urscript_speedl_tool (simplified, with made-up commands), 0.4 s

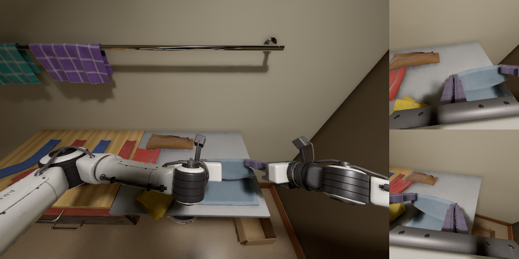R 213 434 287, -34 69 64, 94 25 23, 5. L 34 434 290, 17 73 67, 99 -12 -12, 4. Base. Head 0 42. Camera 1304, 0 67 74, 100 0 0

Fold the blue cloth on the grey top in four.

right: speedl(in_tool([-0.048, -0.001, -0.005, 0.05, 0.02, -0.01]), a=5)
right: rq_move(242)
left: speedl(in_tool([-0.046, 0.001, -0.008, -0.01, 0.02, 0.02]), a=5)
left: rq_move(243)
set_base([0.000, 0.000, 0.000])
set_head([0.00, 0.00])
